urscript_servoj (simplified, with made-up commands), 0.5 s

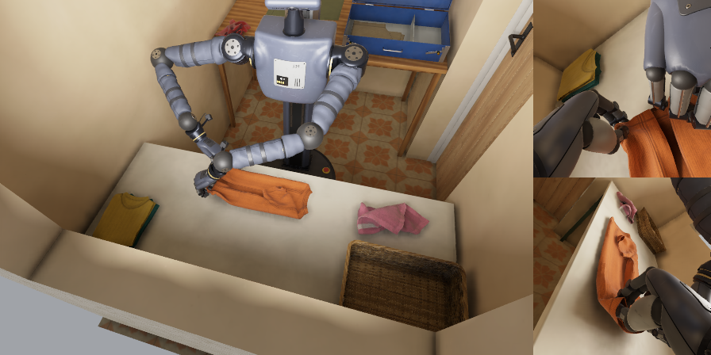R joints 42 80 -68 122 99 -28 -58, 417 -234 57, 29 11 -95, 22 96 18, 0, tips 17 46 121, 22 59 126, 5 54 124, -12 52 122, -27 53 109. L joints 73 -13 -86 51 82 -53 -19, 533 -232 57, -1 5 -100, -20 98 5, 0, tips 15 -47 120, 22 -58 125, 4 -57 125, -12 -52 122, -28 -54 109. Torso joints 659. Base. Camera 1107 228 1110, -53 -20 -82, -27 96 -6
right: servoj([0.7313, 1.3997, -1.1925, 2.1269, 1.7304, -0.4855, -1.0159])
right: rq_move(255)
right: set_thumb([0.017, 0.046, 0.121])
right: set_index([0.022, 0.059, 0.126])
right: set_middle([0.005, 0.054, 0.124])
right: set_ring([-0.012, 0.052, 0.122])
right: set_little([-0.027, 0.053, 0.109])
left: servoj([1.2696, -0.2240, -1.4927, 0.8849, 1.4312, -0.9192, -0.3240])
left: rq_move(255)
left: set_thumb([0.015, -0.047, 0.120])
left: set_index([0.022, -0.058, 0.125])
left: set_middle([0.004, -0.057, 0.125])
left: set_ring([-0.012, -0.052, 0.122])
left: set_little([-0.028, -0.054, 0.109])
set_torso([0.659])
set_base([0.000, 0.000, 0.0000])

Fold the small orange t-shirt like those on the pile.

right: servoj([0.8764, 1.3570, -1.1248, 2.2544, 1.5026, -0.7014, -0.6029])
right: set_thumb([0.017, 0.052, 0.119])
right: set_index([0.020, 0.047, 0.123])
right: set_middle([0.005, 0.051, 0.123])
right: set_ring([-0.012, 0.051, 0.122])
right: set_little([-0.027, 0.052, 0.109])
left: servoj([1.3598, -0.0656, -1.4763, 1.1223, 1.4776, -0.9363, -0.2339])
left: set_thumb([0.019, -0.069, 0.109])
left: set_index([0.019, -0.039, 0.118])
left: set_middle([0.005, -0.048, 0.121])
left: set_little([-0.027, -0.053, 0.109])
set_torso([0.660])
set_base([0.000, 0.000, -0.0002])
